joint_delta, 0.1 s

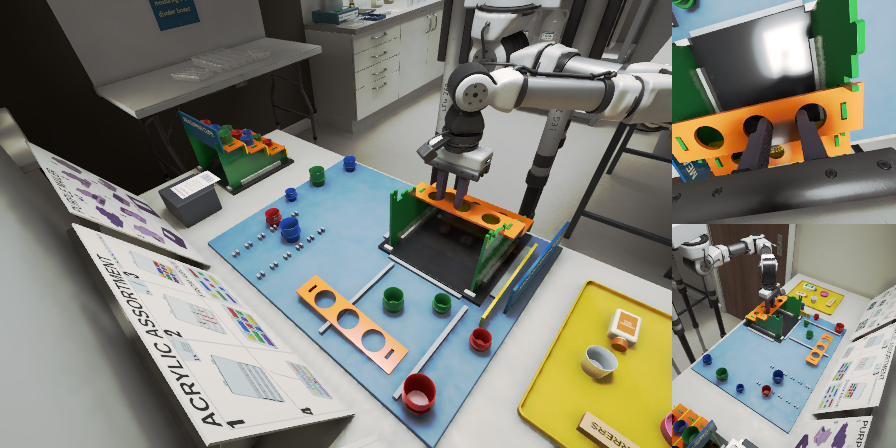R joints -76 88 81 134 -93 -96 129, 588 55 122, 4 -1 -100, -13 -99 0, 30. Torso joints 670. Base. Camera 1145 234 554, -56 -51 -66, -61 79 -9

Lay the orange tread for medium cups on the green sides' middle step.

R512501507483486490503470 B500500500
